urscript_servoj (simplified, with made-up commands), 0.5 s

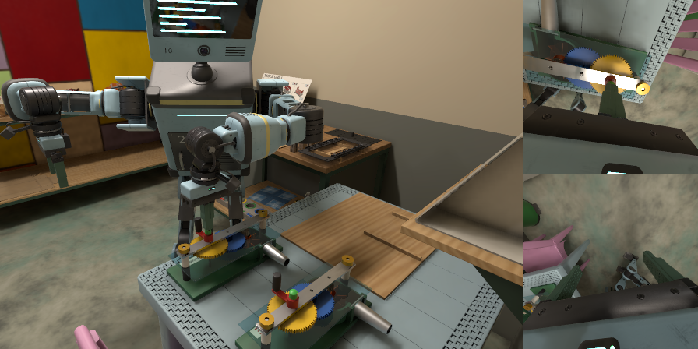R joints 143 81 -98 125 -81 98 -82, 392 -388 932, 1 0 -100, -81 -58 -1, 110. L joints 125 13 -93 78 93 -88 -78, 565 32 870, 1 -1 -100, 61 -79 1, 0. Torso joints 335. Base. Camera 1263 95 1308, -91 9 -40, 9 100 2
right: servoj([2.4908, 1.4200, -1.7181, 2.1755, -1.4129, 1.7077, -1.4289])
right: rq_move(0)
left: servoj([2.1793, 0.2310, -1.6161, 1.3654, 1.6206, -1.5383, -1.3558])
left: rq_move(255)
set_torso([0.335])
set_base([0.000, 0.000, 0.0000])

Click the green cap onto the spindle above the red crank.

right: servoj([2.4898, 1.4150, -1.7187, 2.1679, -1.4126, 1.7073, -1.4318])
left: servoj([2.1689, 0.2256, -1.6466, 1.3551, 1.6223, -1.5088, -1.3624])
set_torso([0.334])
set_base([0.000, 0.000, 0.0001])
